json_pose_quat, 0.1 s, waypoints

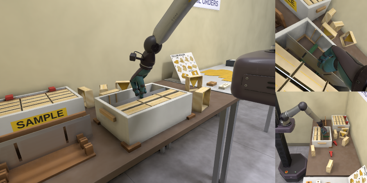R 561 56 898, -26 2 -97, 96 14 -25, 0, tips 15 40 124, 20 53 126, 4 51 124, -13 48 122, -28 49 109. Base. Camera 20 496 1145, 75 -59 -31, -63 -78 -5
{"arm": {"position": [0.561, 0.056, 0.898], "rotation": [0.106, -0.651, -0.747, 0.076], "gripper": 0.000, "thumb": [0.015, 0.040, 0.124], "index": [0.020, 0.053, 0.126], "middle": [0.004, 0.051, 0.124], "ring": [-0.013, 0.048, 0.122], "little": [-0.028, 0.049, 0.109]}, "base": [0.000, 0.000, 0.000]}

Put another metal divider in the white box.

{"arm": {"position": [0.562, 0.055, 0.896], "rotation": [0.106, -0.647, -0.752, 0.071], "thumb": [0.016, 0.057, 0.117], "index": [0.020, 0.040, 0.121], "middle": [0.004, 0.049, 0.122], "ring": [-0.012, 0.045, 0.120], "little": [-0.028, 0.050, 0.109]}}
